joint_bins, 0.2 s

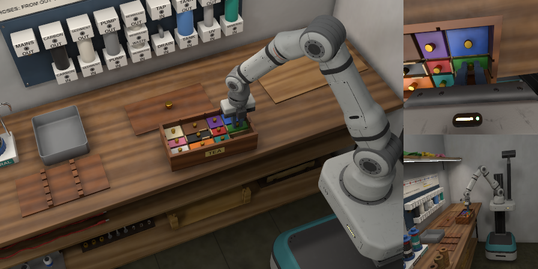R joints 55 30 115 0 35 38, 335 -389 77, 0 0 -100, -100 6 0, 14. Torso joints 442. Base. Camera 822 657 1463, -20 -59 -78, -93 36 -3

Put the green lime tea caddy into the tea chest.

128 128 128 128 128 128 57 128 128 128 128
